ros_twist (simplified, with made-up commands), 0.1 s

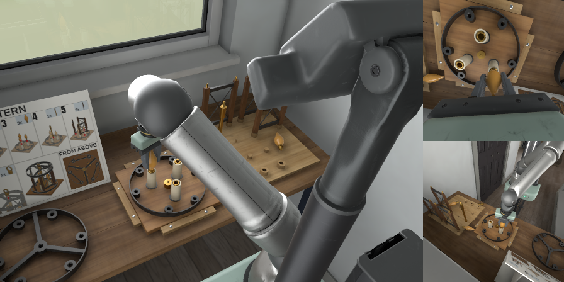R 548 86 886, 1 0 -100, -29 96 0, 32. Camera -203 416 1719, 60 -44 -67, -51 -85 10

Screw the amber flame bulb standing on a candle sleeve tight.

twist: {linear: {x: 0.002, y: 0.005, z: -0.002}, angular: {x: 0.00, y: 0.00, z: -0.63}}
gripper: {position: 0.024}
